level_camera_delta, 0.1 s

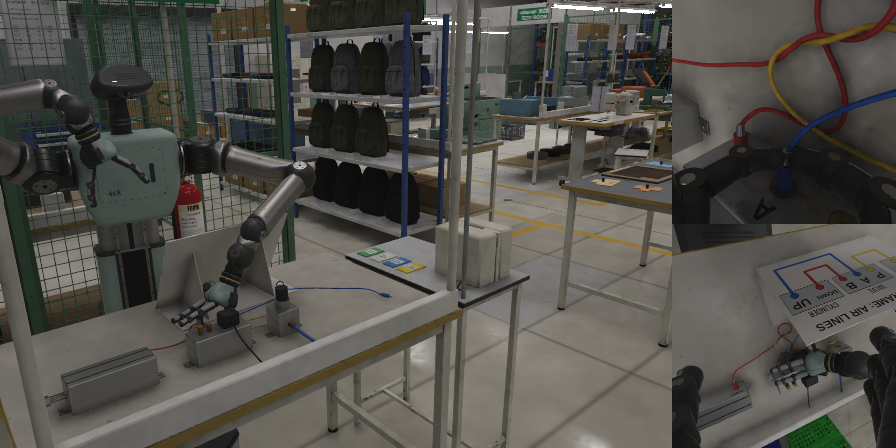R -607 334 1467, 30 94 17, 81 -35 46, 126, tips 0 -75 145, 23 74 147, 0 74 147, -23 74 147. L -371 721 1351, -38 82 -42, 62 57 54, 2, tips 0 12 130, 23 -99 133, 0 -7 130, -23 -102 129. Base. Camera 754, -1 29 96, 100 2 0

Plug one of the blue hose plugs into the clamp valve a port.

R501500499500500500500 L510497490499498499498t500496497i500497497m500506497r500499499 B500500500
